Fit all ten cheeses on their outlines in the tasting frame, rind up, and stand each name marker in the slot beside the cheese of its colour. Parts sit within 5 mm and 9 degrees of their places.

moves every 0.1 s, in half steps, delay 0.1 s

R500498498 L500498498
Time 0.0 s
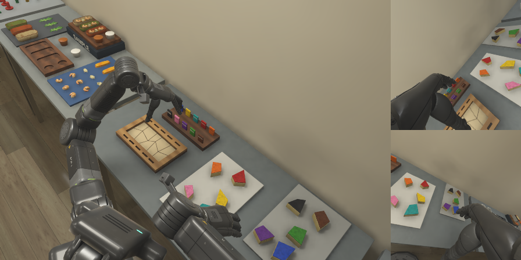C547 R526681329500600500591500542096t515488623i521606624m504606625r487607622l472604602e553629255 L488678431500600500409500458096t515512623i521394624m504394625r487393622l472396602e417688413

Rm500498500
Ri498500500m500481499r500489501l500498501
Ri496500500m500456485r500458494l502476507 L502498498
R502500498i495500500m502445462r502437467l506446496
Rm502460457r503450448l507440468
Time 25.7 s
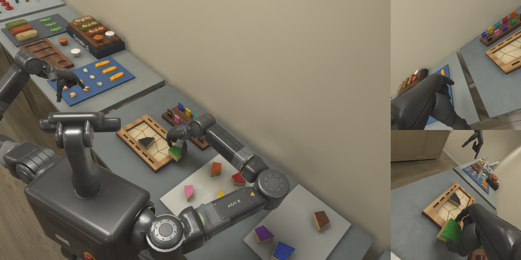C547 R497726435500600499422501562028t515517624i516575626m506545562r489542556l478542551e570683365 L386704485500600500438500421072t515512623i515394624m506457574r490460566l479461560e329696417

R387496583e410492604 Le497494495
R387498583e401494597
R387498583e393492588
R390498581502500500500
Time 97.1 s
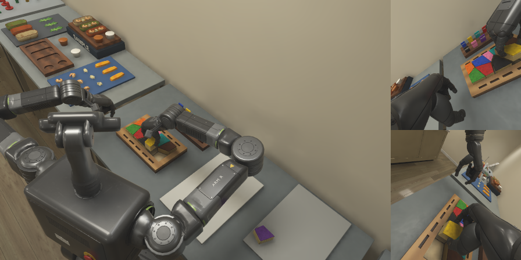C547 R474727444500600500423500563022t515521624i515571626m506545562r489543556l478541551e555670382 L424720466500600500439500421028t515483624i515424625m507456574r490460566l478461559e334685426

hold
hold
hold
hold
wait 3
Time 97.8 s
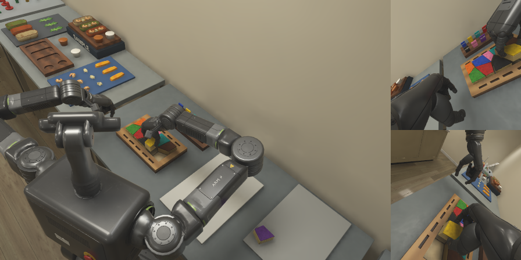C547 R473727444500600500423500563022t515521624i515571626m506545562r489543556l478541551e555670382 L424720466500600500439500421028t515483624i515424625m507456574r490460566l478461559e334685426

R505498497 L503498496
hold
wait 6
L503496496
hold
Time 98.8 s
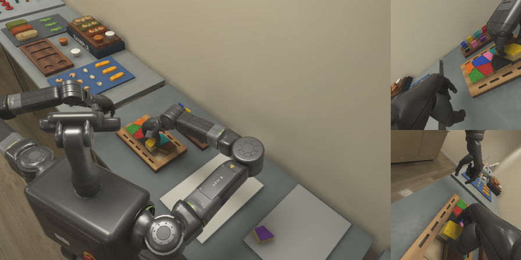C547 R474727444500600500423500563022t515521624i515571626m506545562r489543556l478541551e555670382 L424720466500600500439500421028t515483624i515424625m507456574r490460566l478461559e334685426

R501498496502500500500
R503500494
R503506496502500498500 L500498498
R503510496
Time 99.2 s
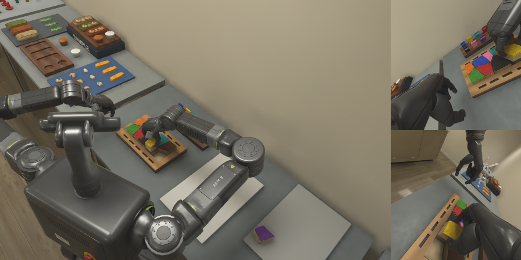C547 R474728443500600501423499564022t515521624i515571626m506545562r489543556l478541551e556670382 L424720465500600500439500421028t515483624i515424625m507456574r490460566l478461559e334685426

R500516500502500500500
R501520504
R503520505t502511499
R502516502
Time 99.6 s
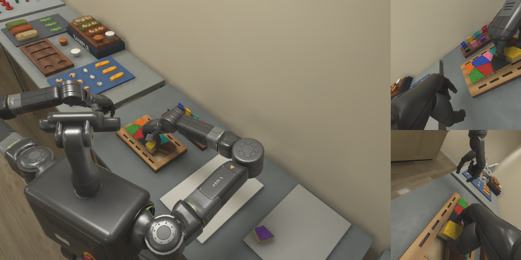C547 R474731444500600502423499564022t515521624i515571626m506545562r489543556l478541551e556672382 L424720465500600500439500421028t515483624i515424625m507456574r490460566l478461559e334685426

R500508498
R500502498
hold
hold
R502498498500498500500
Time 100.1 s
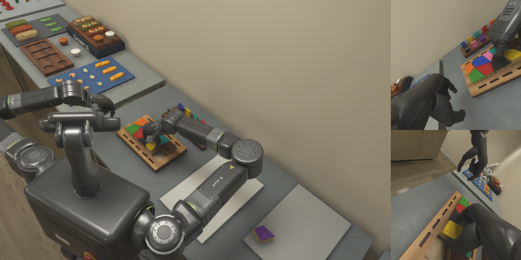C547 R474733444500600502423499564022t517521625i515571626m506545562r489543556l478541551e555674382 L424720465500600500439500421028t515483624i515424625m507456574r490460566l478461559e334685426

R502498498500496500500
hold
R502498498500498500500
hold
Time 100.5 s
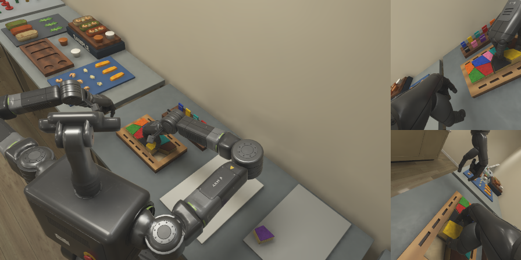C547 R474733445500600502422499562022t517521625i515571626m506545562r489543556l478541551e556674382 L424720465500600500439500421028t515483624i515424625m507456574r490460566l478461559e334685426

Rt500510498
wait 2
Rt500505499i500495499
R500496498t501500500i500500501
Rt500499500i500501500
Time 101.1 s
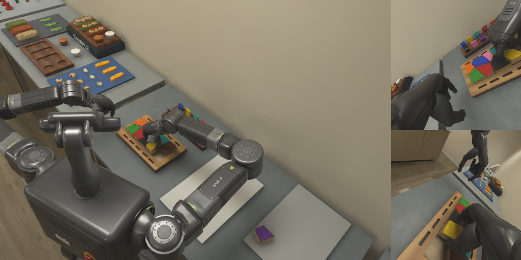C547 R474733445500600502421499562023t516521625i515571626m506545562r489543556l478541551e556674382 L424720465500600500439500421028t515483624i515424625m507456574r490460566l478461559e334685426

R500494498t500499500i500502500
R503482496t500498500
R503470494t499497500i500504500m500500502r500499501l500499501
R514464488500502500500t499492500i500508500m500499506r500499502l501498503
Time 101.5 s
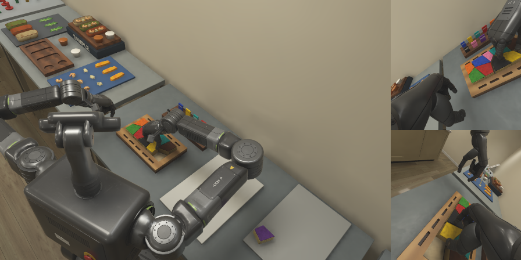C547 R474732445500600501421499562025t517519625i515574626m506545562r489543556l478541551e556674382 L424720466500600500439500421028t515483624i515424625m507456574r490460566l478461559e334685426

R528466476500504500500t499488500i500513500m500499508r500498506l501498505
R553478453500508500500m500499507r500499504e544482446
R577490430500510500500i500506499m500500505e560484420
R595498414500514500500m500500504r500500502l500500502
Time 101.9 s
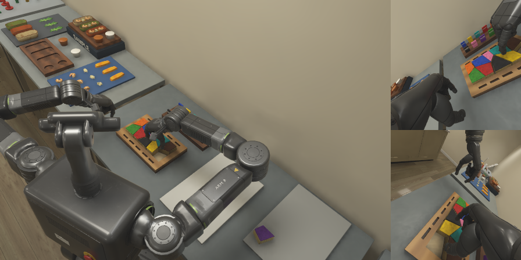C547 R479726440500600502423499564042t516508625i515586626m506543570r490541561l478539555e560671377 L424720466500600500439500421028t515483624i515424625m507456574r490460566l478461559e334685426

R604498408498516500500
R606500406498516500500r500500502
R606498406498514500500r500500502l501500502e555514356
R608498406498514500500r500500502e544516347
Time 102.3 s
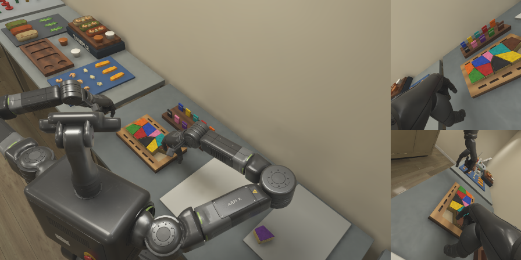C547 R499726424500600501430499571045t516506625i515588625m506543574r490541563l478539557e574671354 L425720465500600500438500421028t515483624i515424625m507456574r490460566l478461559e334685426

R608498406498516500500r500500502
R608500406498516500500l500500501
R610498405498516500500
R610498407498514500500
